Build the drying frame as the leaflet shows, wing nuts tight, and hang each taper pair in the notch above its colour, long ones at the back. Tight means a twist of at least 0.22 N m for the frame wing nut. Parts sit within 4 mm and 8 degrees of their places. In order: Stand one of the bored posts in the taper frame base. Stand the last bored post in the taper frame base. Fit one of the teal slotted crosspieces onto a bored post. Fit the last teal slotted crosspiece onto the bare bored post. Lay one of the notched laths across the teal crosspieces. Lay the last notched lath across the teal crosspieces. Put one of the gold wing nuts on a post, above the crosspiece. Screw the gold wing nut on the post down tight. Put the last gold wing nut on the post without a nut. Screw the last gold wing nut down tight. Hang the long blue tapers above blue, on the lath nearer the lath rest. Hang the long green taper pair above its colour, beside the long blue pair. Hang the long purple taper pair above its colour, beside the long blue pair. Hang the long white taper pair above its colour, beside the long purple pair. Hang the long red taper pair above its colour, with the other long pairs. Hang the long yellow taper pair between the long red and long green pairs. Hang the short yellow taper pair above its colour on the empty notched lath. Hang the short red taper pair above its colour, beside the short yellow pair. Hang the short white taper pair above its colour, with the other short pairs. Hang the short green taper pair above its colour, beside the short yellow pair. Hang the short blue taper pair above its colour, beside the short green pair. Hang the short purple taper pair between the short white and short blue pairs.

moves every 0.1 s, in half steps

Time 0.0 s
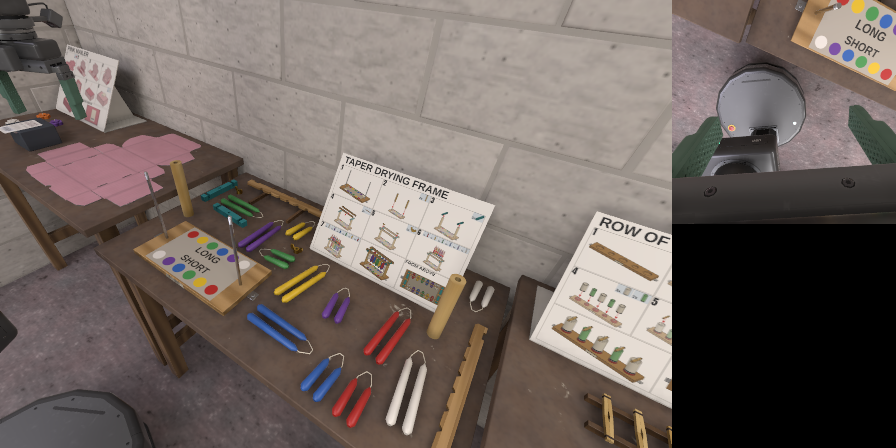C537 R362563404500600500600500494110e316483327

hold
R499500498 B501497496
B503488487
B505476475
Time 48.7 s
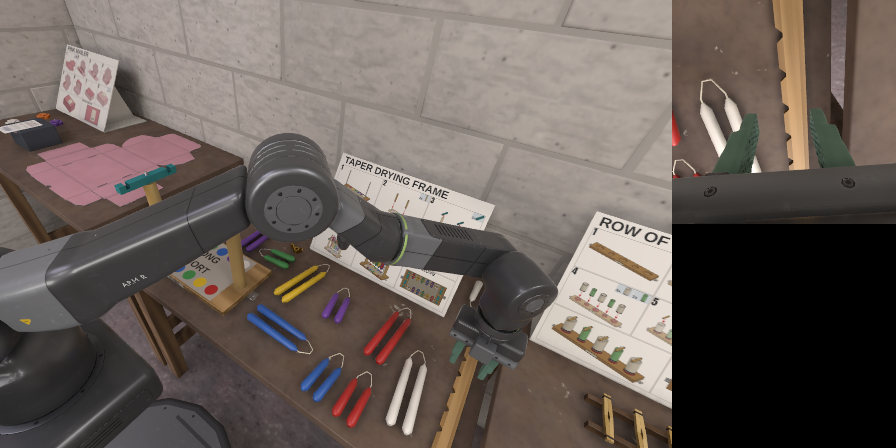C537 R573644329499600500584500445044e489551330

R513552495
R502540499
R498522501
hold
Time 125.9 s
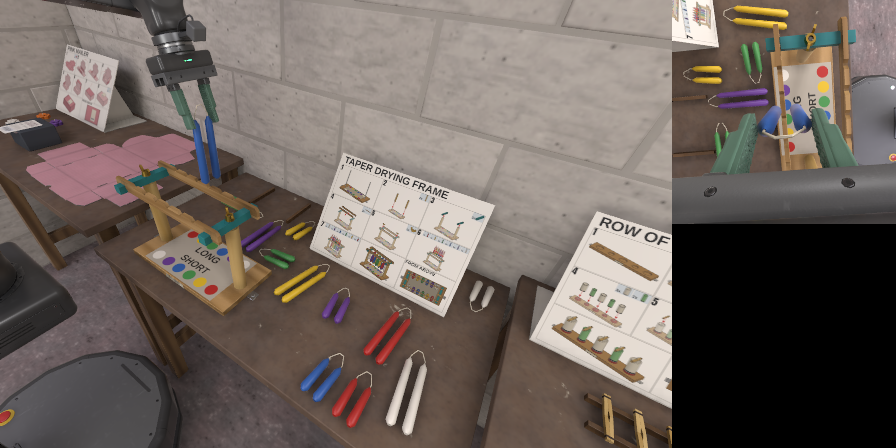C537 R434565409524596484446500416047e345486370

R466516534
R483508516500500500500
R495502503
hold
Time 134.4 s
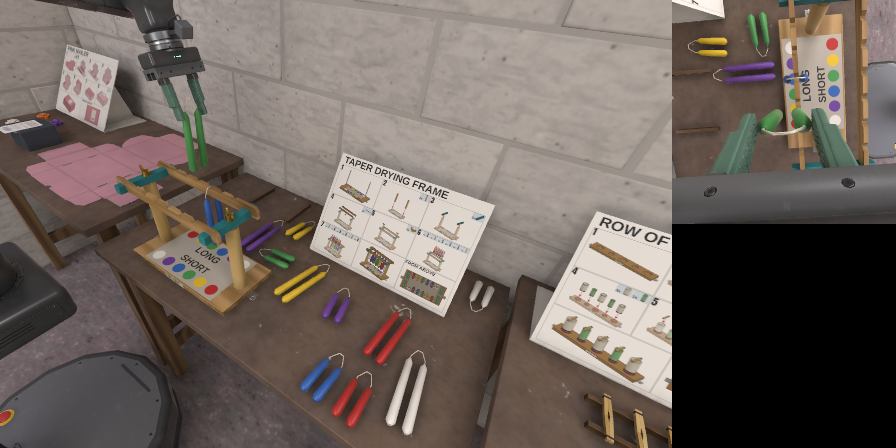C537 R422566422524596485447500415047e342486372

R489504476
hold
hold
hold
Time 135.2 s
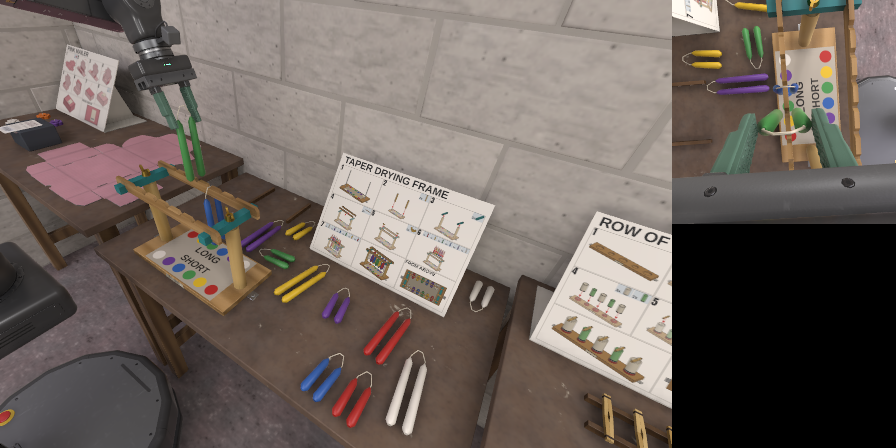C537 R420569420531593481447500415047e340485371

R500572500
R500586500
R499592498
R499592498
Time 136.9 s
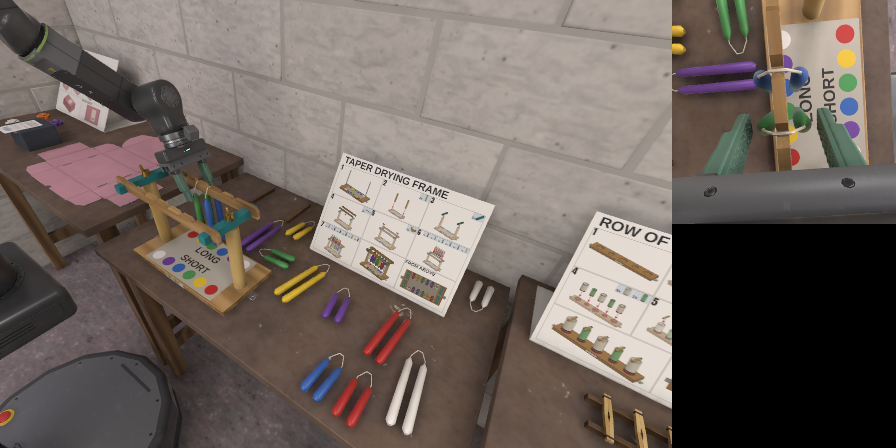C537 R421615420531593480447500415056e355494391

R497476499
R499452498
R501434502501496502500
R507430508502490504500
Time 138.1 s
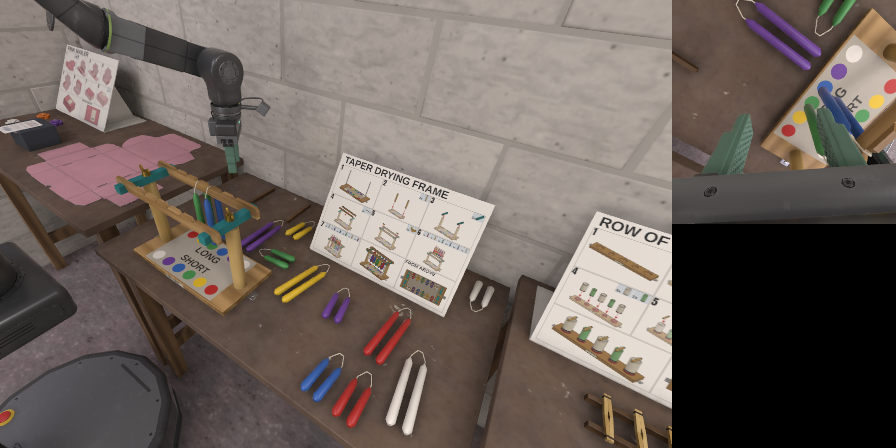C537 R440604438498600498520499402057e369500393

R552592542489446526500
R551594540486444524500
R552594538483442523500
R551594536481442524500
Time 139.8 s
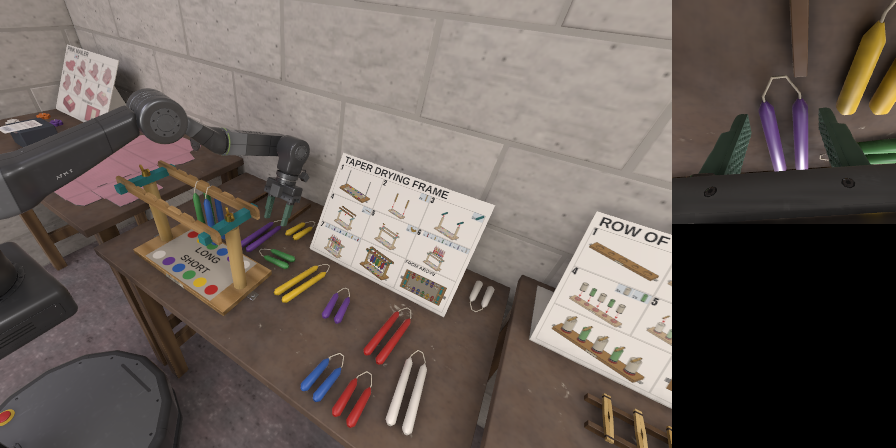C537 R460658451477591464584500446059e402568425

R495522496
R498510496
hold
R497498499
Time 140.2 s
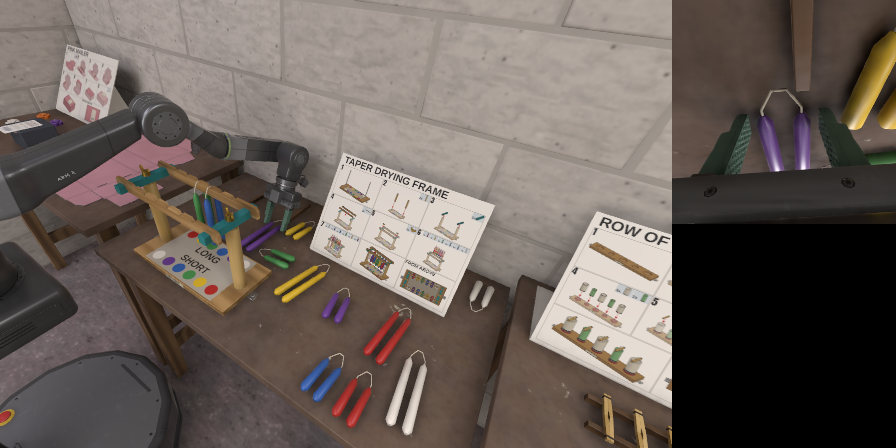C537 R460662450478591464584500446059e402570426

R497498499500500500486
hold
hold
hold
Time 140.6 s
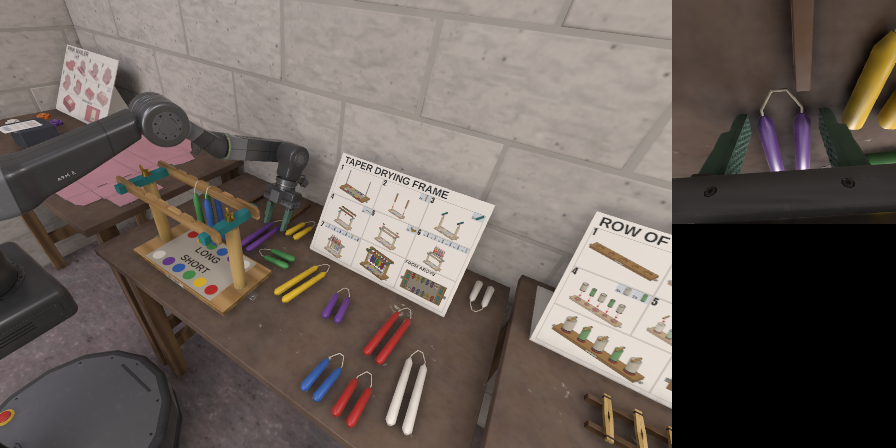C537 R460662450477591464584500446049e402570426

hold
hold
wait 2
R499482503512500493500
R501464506524500485500
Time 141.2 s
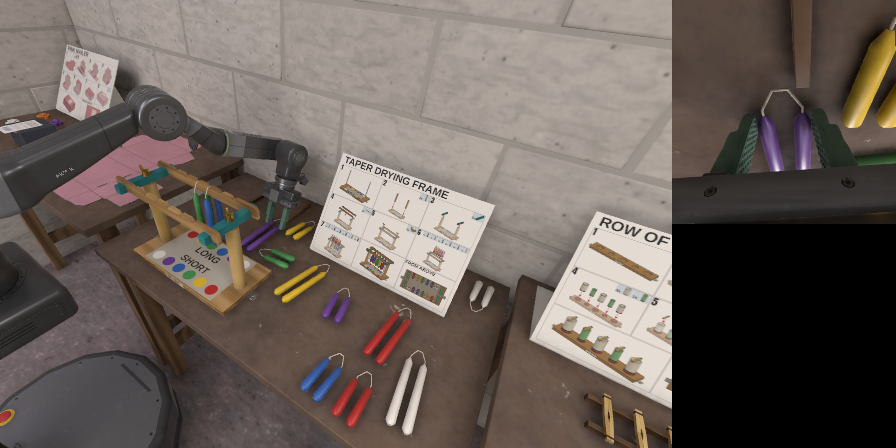C537 R460659451481593470584500446047e402566425

R504442507535500477500
R505430509544500472500
R504420512547500470500
R504418512546500471500
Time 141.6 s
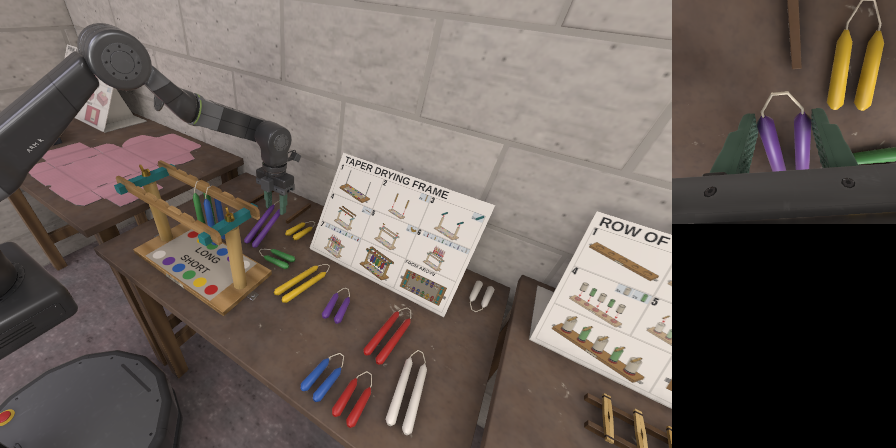C537 R461644453502600502584500446047e395537415

R504410507533500480500
R501398502516498491500
R493392492507488496500
R487388480504478498500
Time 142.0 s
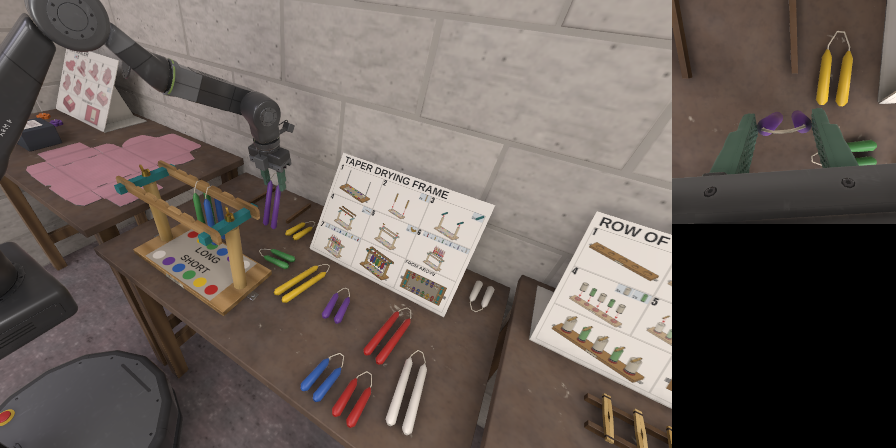C537 R461625453508599514586500450047e387519405

R479388466503466501500
R474392455503454501500
R470392453504450500500
R469390451504450500500
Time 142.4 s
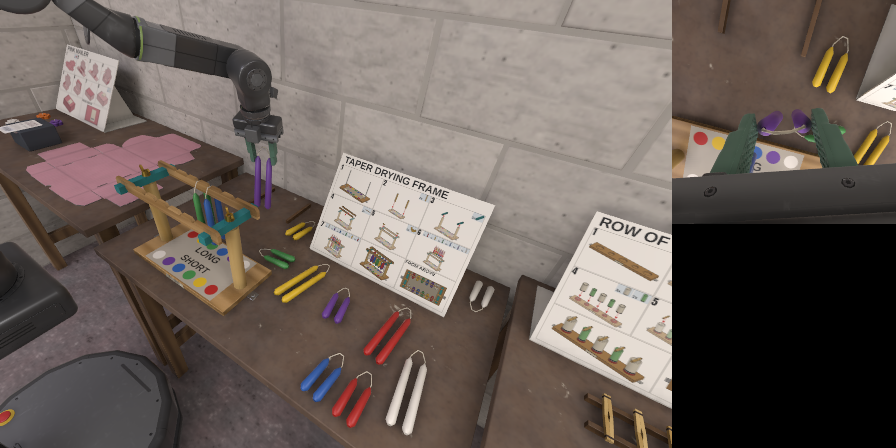C537 R456601444503598519598501479047e378506394

R471392450503450501500
R472392452503450501500
R472394452504450500500
R470398453504452500500
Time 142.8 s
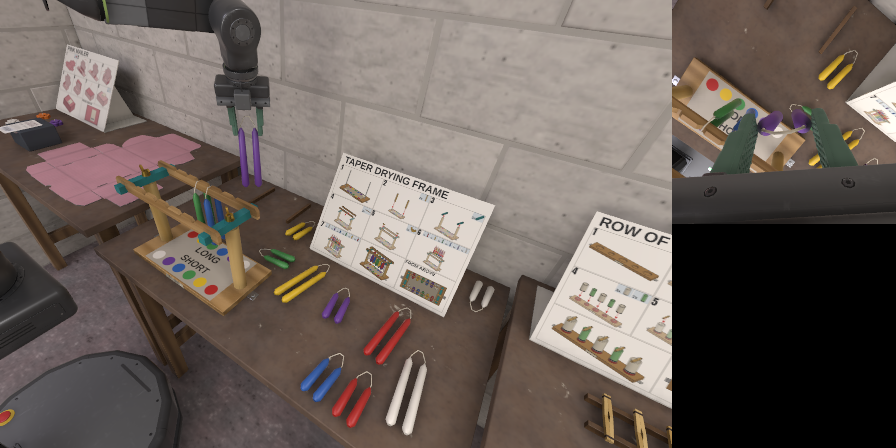C537 R450577434496597522598500517047e370497383

R472420456503456501500
R475444461503456501500
R474470455504450503500
R469486446504442503500
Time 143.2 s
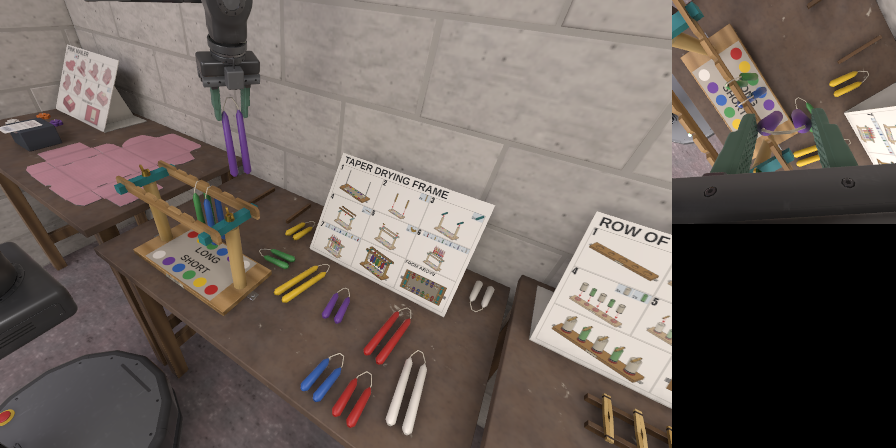C537 R444564422486597522583500556047e366494377

R465502439502442504500
R463512440502446504500
R471514450502456504500
R479510466501470502500
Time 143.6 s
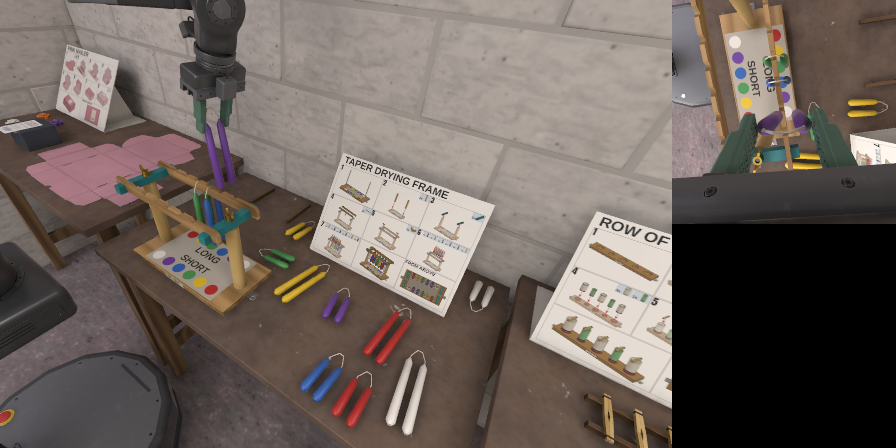C537 R438566412477596517559500581047e364492373

R489504483501486502500
hold
hold
R497498499
R497498499500500500500
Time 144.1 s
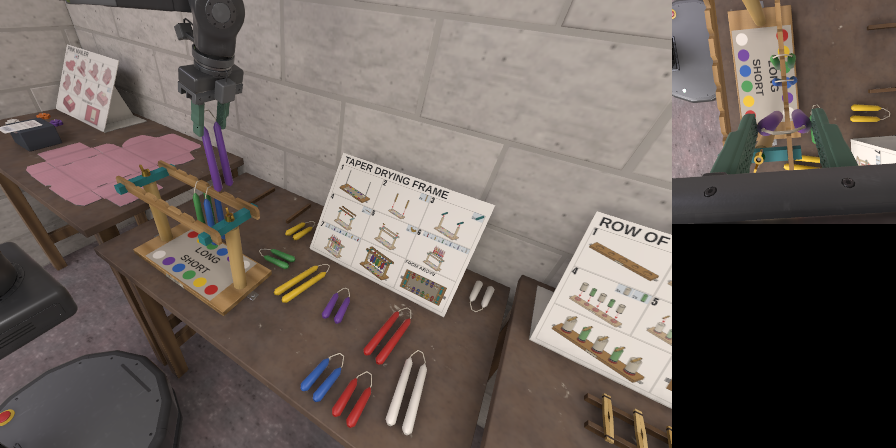C537 R437567410475596516554500584047e364492372

R497502499505500509500
R499508498510500515500
R499526498508500511500
R496546497
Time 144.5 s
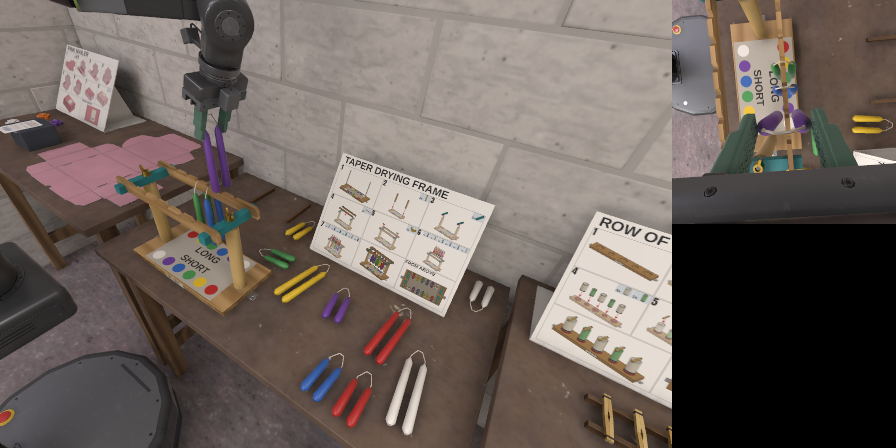C537 R437570409468592520554500584047e368493372

R497568499
R497586499
R497594499
R497594499
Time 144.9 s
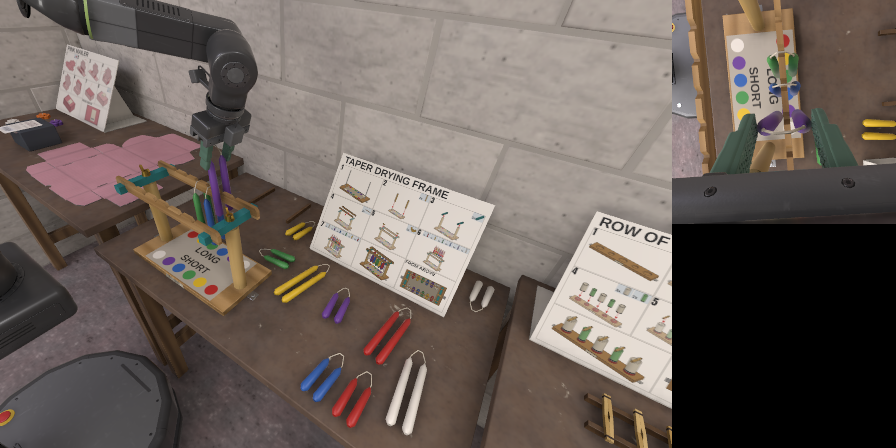C537 R437586409467592521554500584047e373496375

R497594499
R497590499
R497576499
R497560499
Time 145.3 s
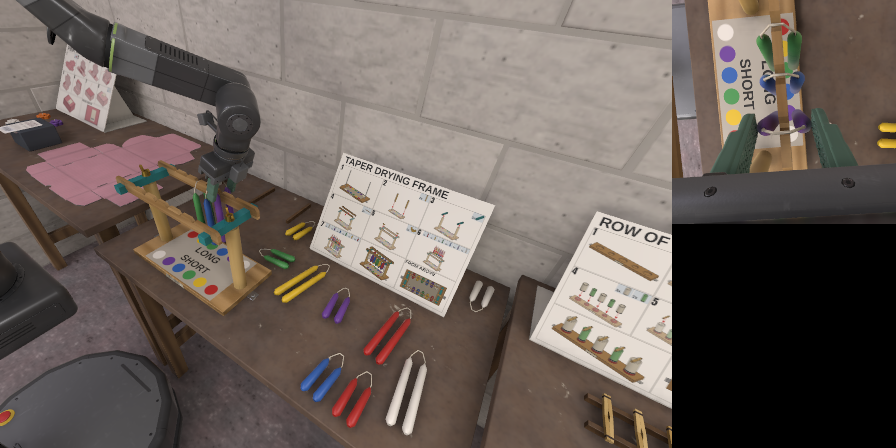C537 R437607409467592520554500584047e381502378

R497540499
R497524499500500500509
R496512500
R497502499
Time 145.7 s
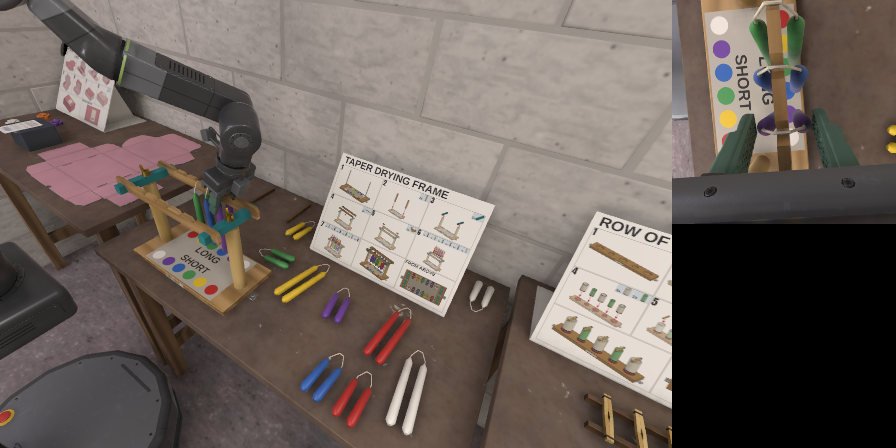C537 R437615409467592520554500584056e384504380

hold
hold
hold
R497474499
R497450499
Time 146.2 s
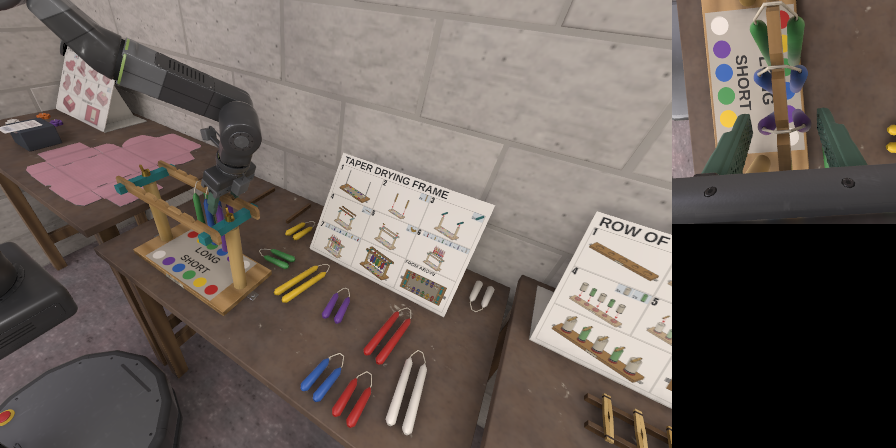C537 R437613409467592520554500584056e383503379

R496426500
R498416501500500500503
R497426499
R497448499
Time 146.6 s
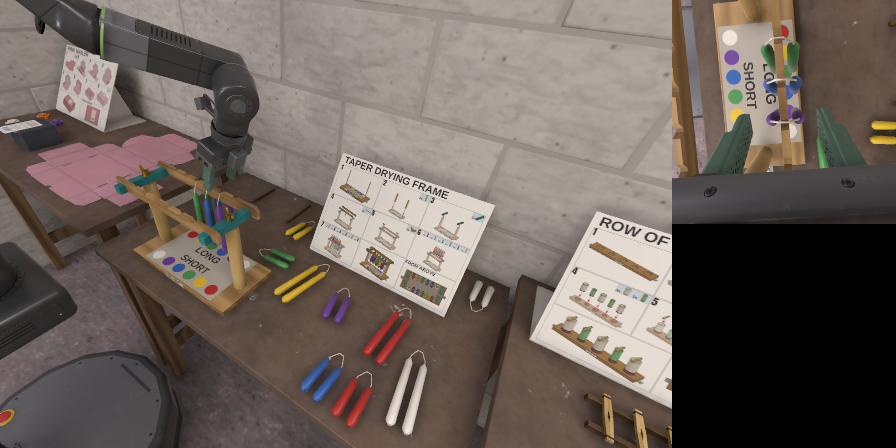C537 R437597409467592521554500584057e376498376

R497474499
R497490499
hold
hold
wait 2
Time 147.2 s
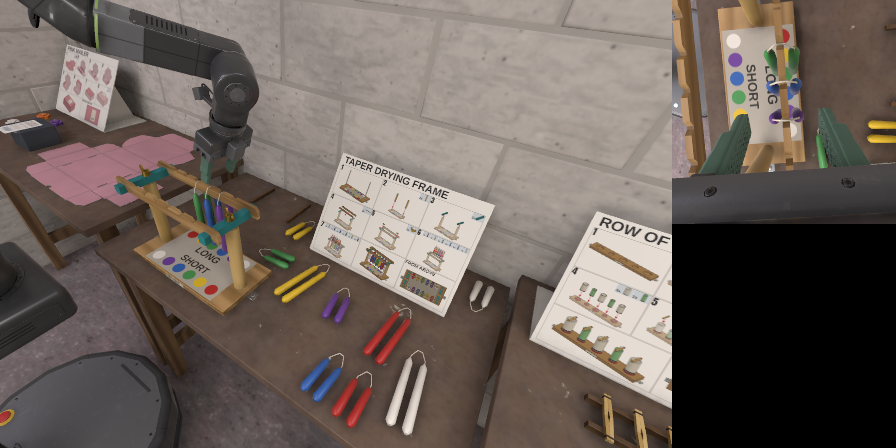C537 R437594409467592520554500584059e375498376

B500498500
B501492500
B502483500
B503474500
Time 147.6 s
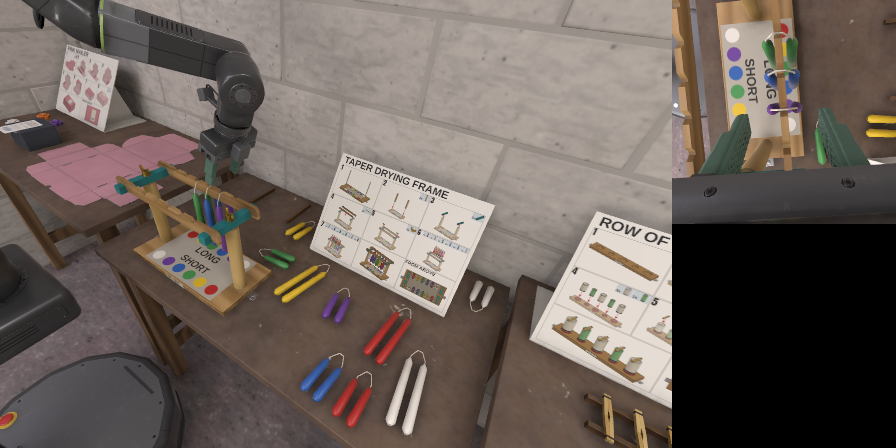C537 R441594407467592520554500584059e378498374

R501500497 B504465499
B505458499
B506452499
B506446500
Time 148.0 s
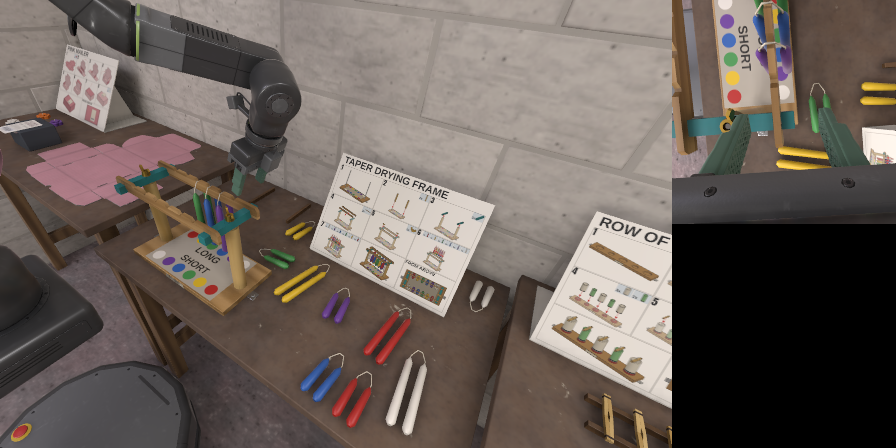C537 R459594398467592521554500584059e395498366

B507440500
B507436499
B507434499
B508433499
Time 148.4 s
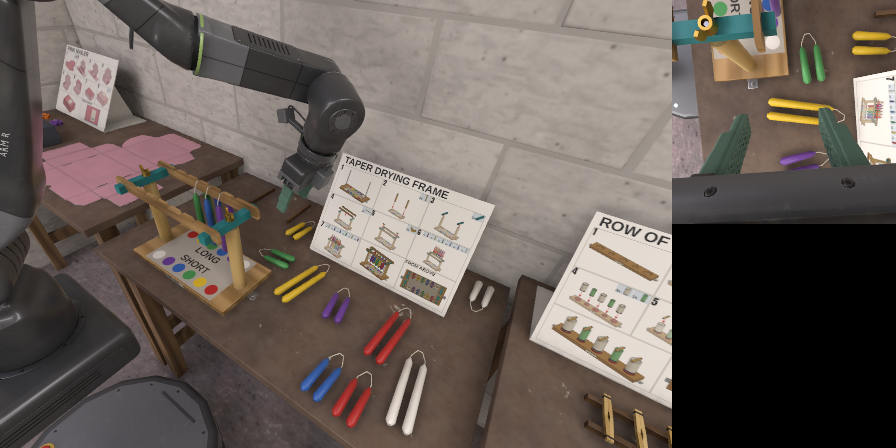C537 R485594385467592521554500584059e420498354

B508433499
B508433499
B507435499
B507439499
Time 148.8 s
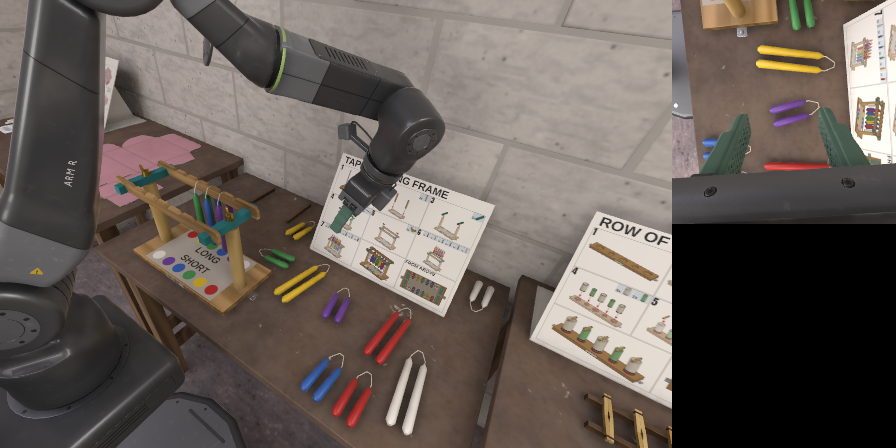C537 R512594372467592521554500584059e447498341

B507443499
B506448499
B505455500
B504462500
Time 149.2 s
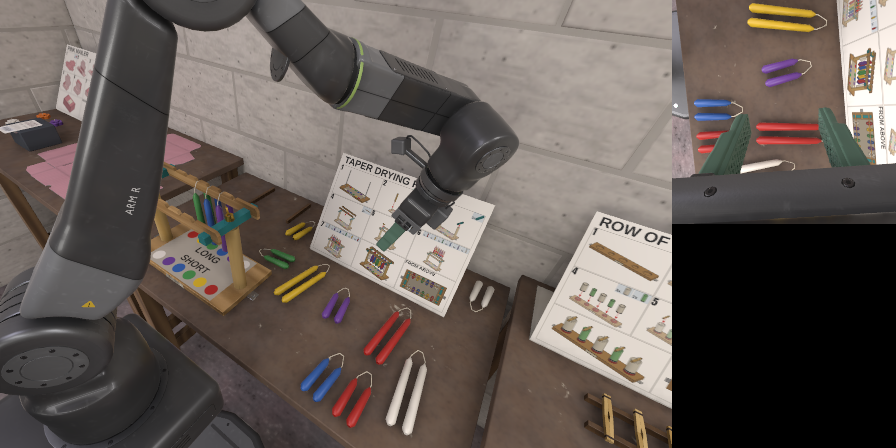C537 R532594362467592521554500584059e468497330

B504469500
B503478499
B502487499
hold
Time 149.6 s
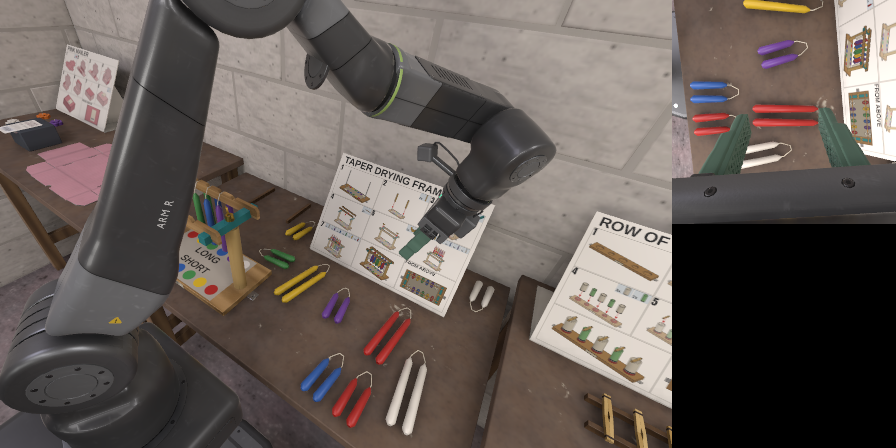C537 R540594359467592521555500584059e478497326

hold
R497500499499502498500 B500500500
R506514494495512496500
R512530489489524492500
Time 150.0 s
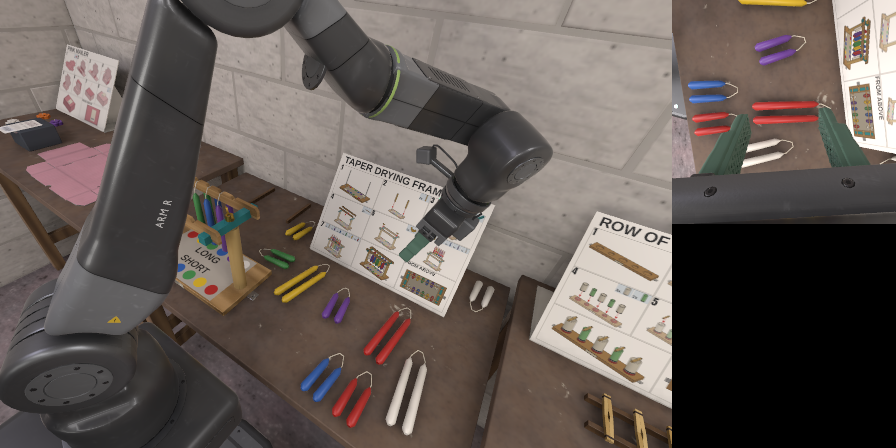C537 R541596358471593520560501580059e478497326

R517546484482538487500
R520558482476548481500
R523564479473552480500
R524564478473554480500
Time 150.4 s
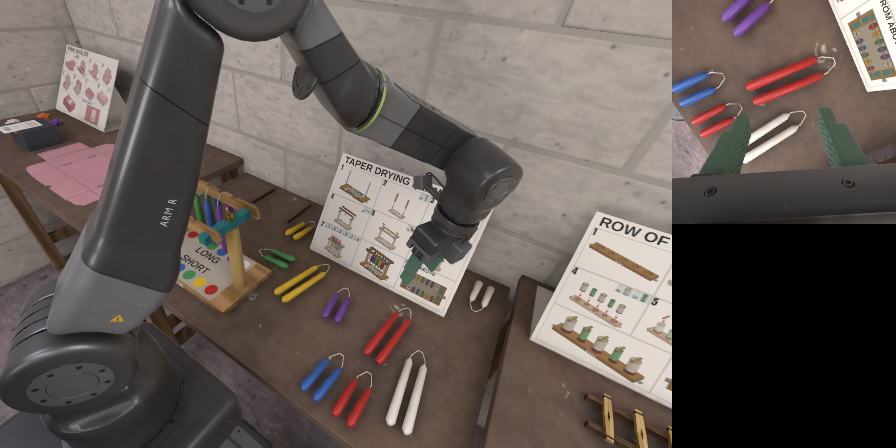C537 R546609354488599510585505552059e478498328

R523564476472556481500
R521564475469554485500
R519564476467554490500
R518564474468554495500
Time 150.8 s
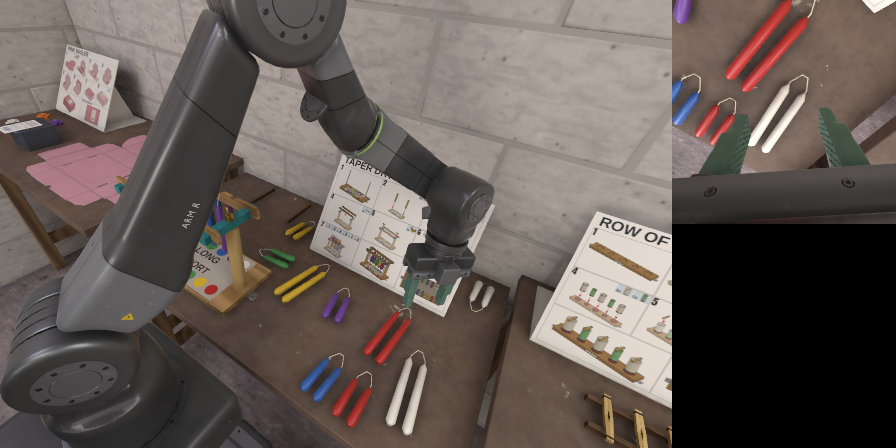C537 R551622349497600492598504517059e484504334

R515564474467554497500
R514562475468554499500
R513560477469554501500
R510560476470550503500
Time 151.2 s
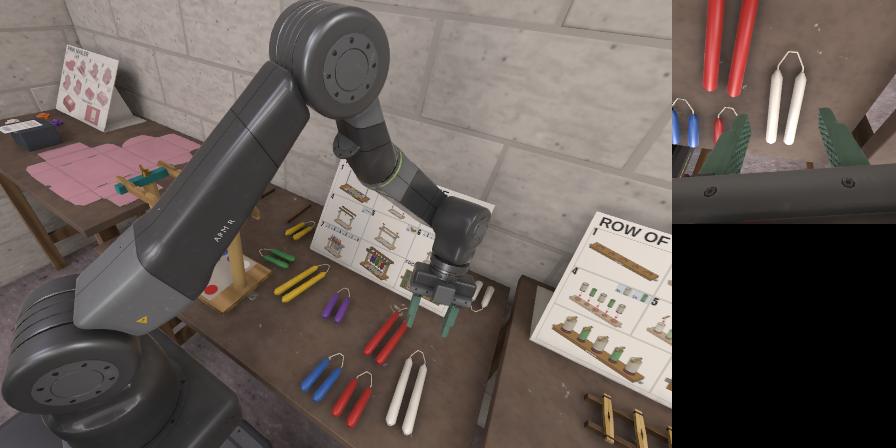C537 R554636344489595470597503475059e497517342

R504568478478536501500
R499572480487520500500
R494558485496510500500
R494542489
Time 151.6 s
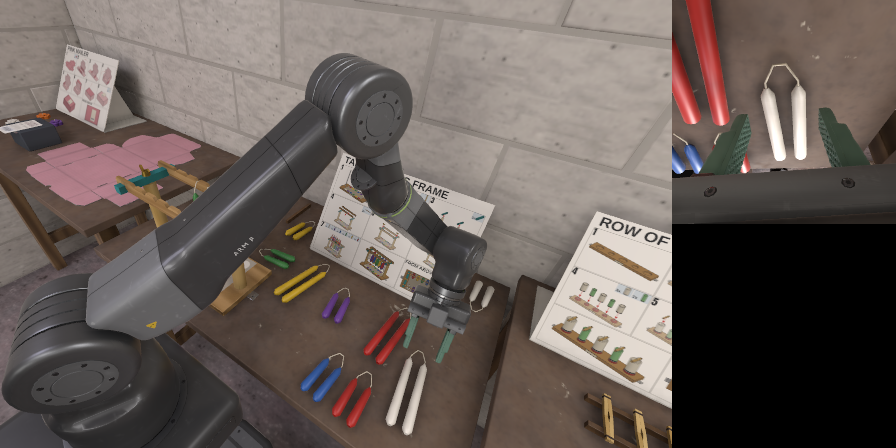C537 R555651340481591462590500456059e506529346

R494520494
R497506499
hold
hold
R495516496
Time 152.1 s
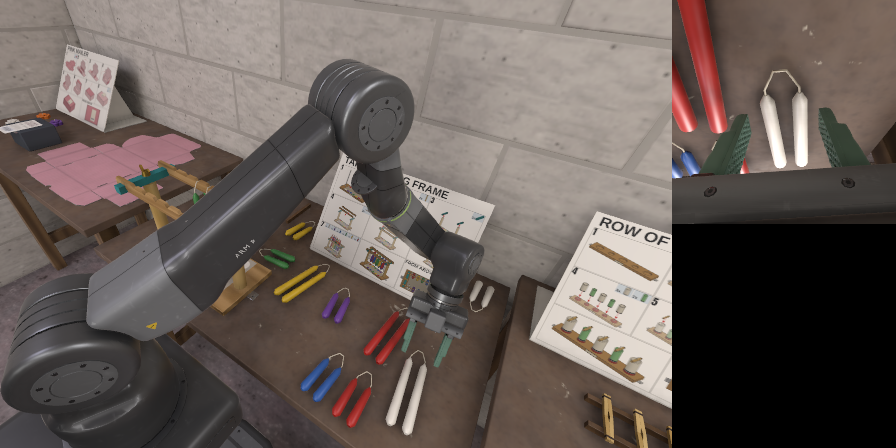C537 R555655339482591462590500457059e507531347

R493534492
R495534491
R496524493
R496512497
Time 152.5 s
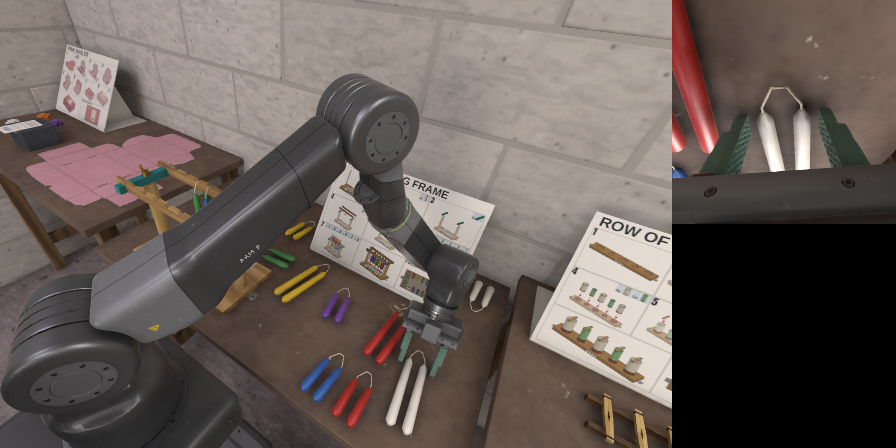C537 R554661337481591462590500456059e510535347

hold
hold
R497498499500500500486
hold
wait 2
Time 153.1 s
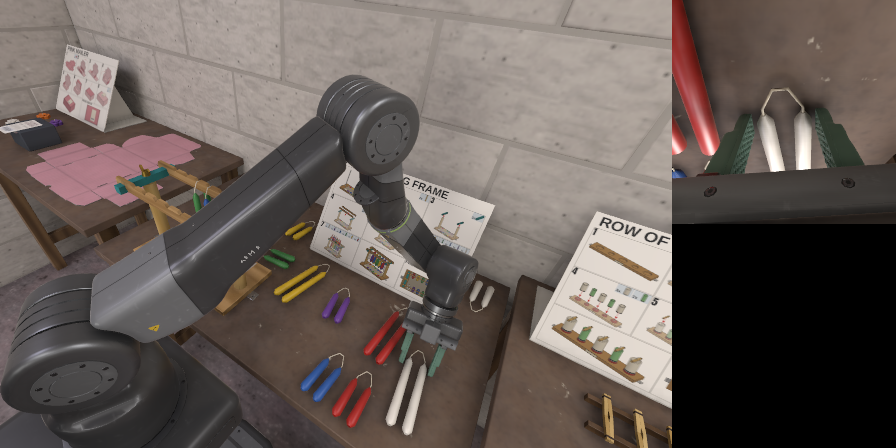C537 R554662337481591462590500456047e510535347

hold
hold
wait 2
R499482503511500494500
R501464506525500487500
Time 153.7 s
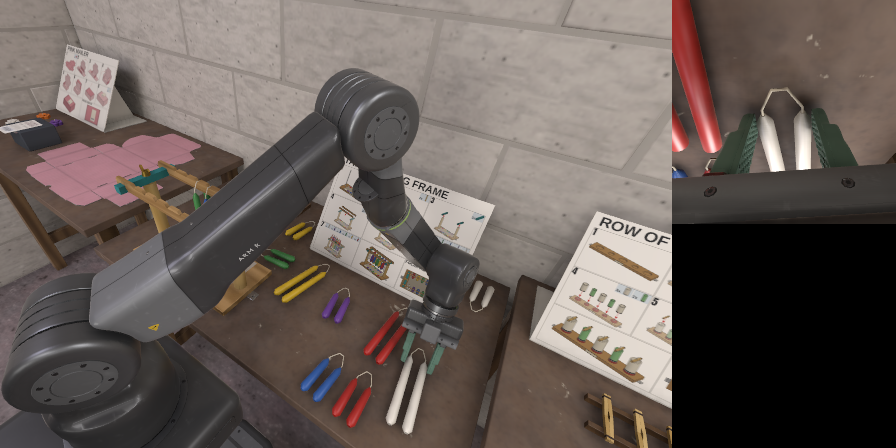C537 R554659338484593468590500456047e509533346

R502444508540500481500
R504430512547500477500
R505422513550500475500
R504418512548500476500
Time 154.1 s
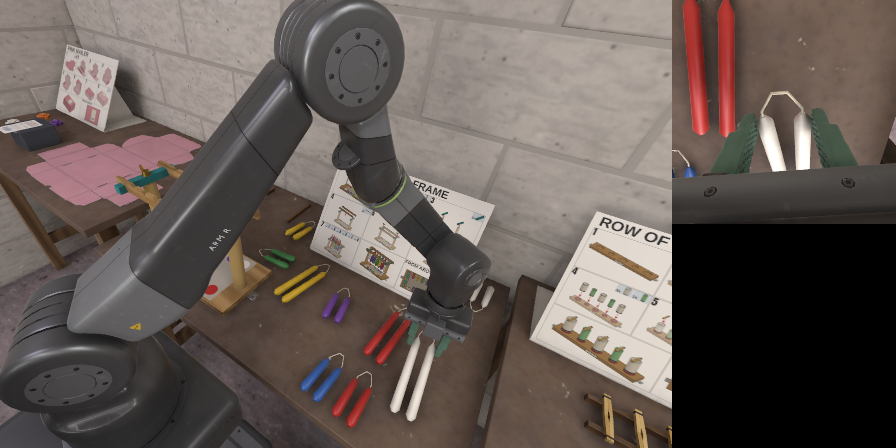C537 R555644341502600502590500456047e499515334

R502408508533500485500
R497400506517498493500
R478400514508492498500
R458408523503484501500
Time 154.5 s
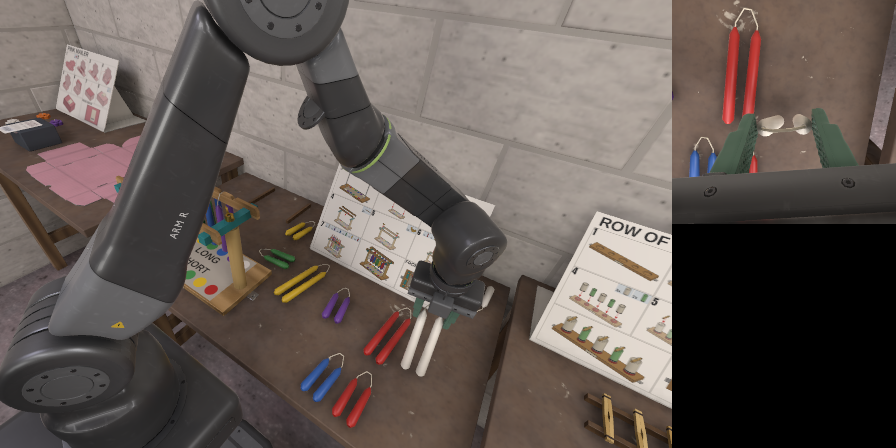C537 R553623343507599515592500460047e485501325

R434418538502476499500
R416428547503470501500
R408432549503466501500
R408434549503466501500
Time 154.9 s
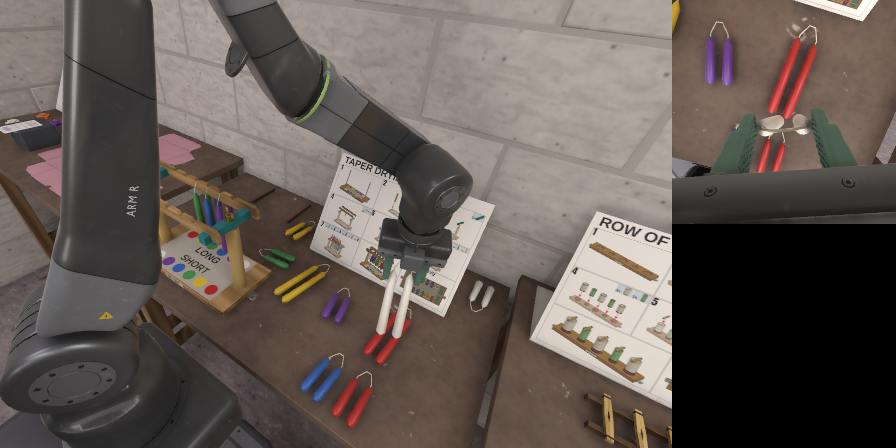C537 R535607353503598518598500483047e466492323

R407434550503466501500
R408432552503464501500
R408432552503464501500
R407434550503466501500
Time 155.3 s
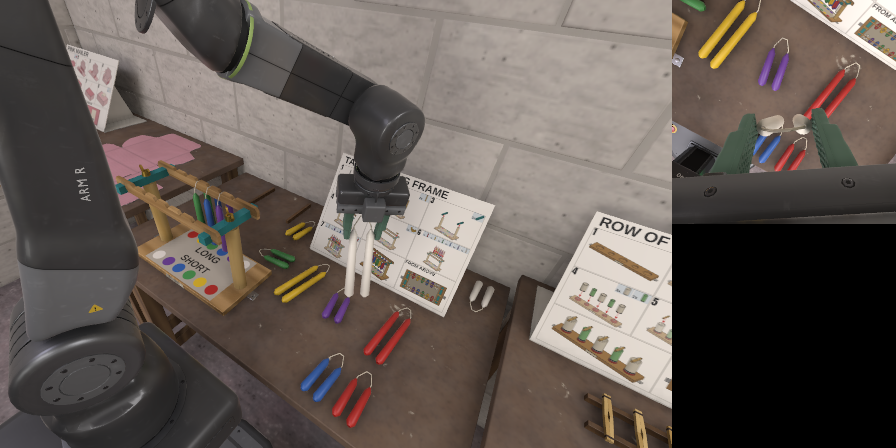C537 R515592365498598520600500509047e448486318

R407434550505466502500
R408432552505466502500
R409432551503466501500
R409434551503466501500
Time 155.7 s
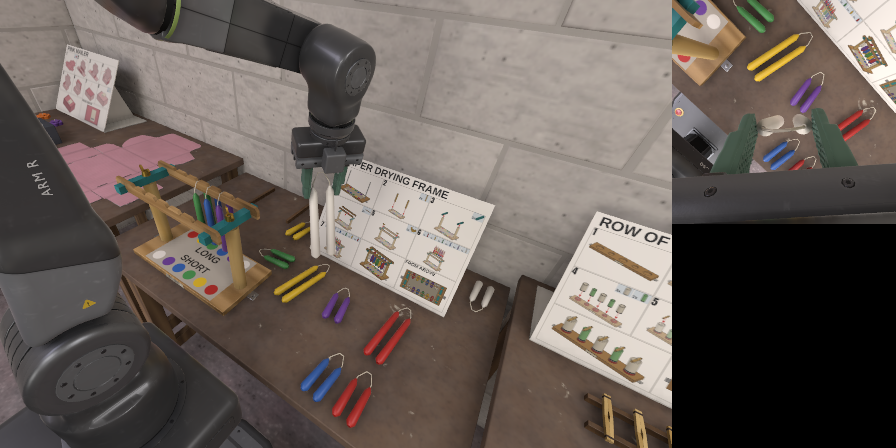C537 R497579375493597522595499531047e435483310

R409434551504464503500
R408434552502464504500
R406440553502464504500
R402448555505460504500
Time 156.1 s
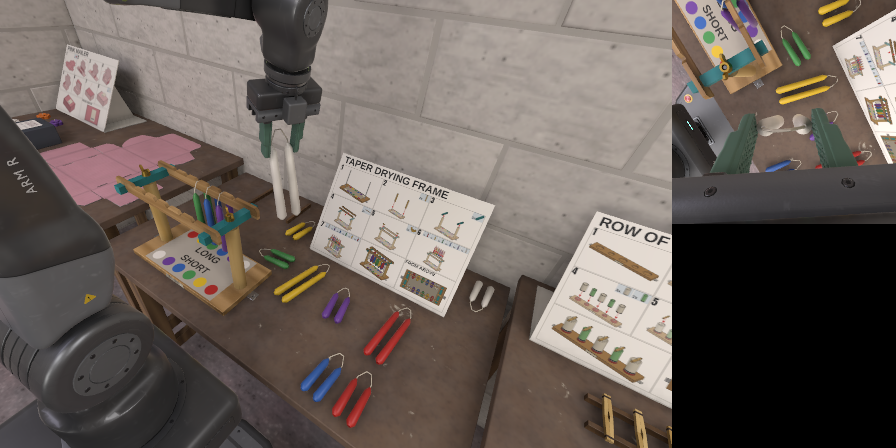C537 R477565386487597521583500556047e429483304

R399470557505458504500
R397492558502460504500
R404514554502466504500
R416528547502472504500
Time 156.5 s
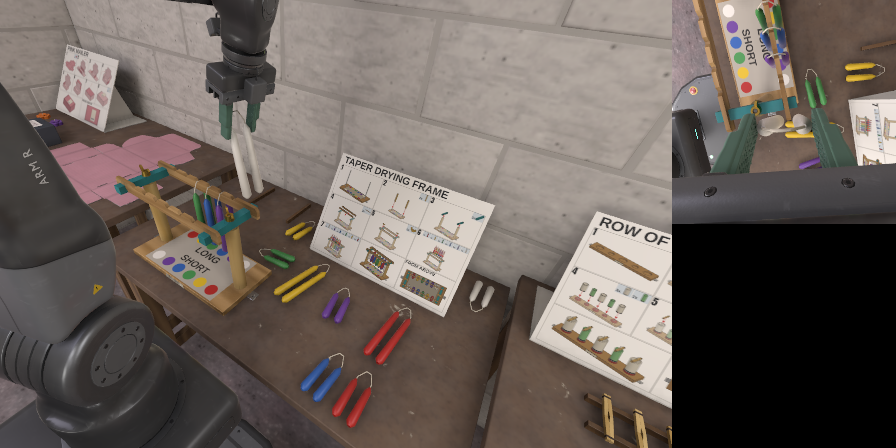C537 R452564400478596517561500579047e429483306

R438528533502480504500
R460518522501486502500
R481508510
R496502505501498502500
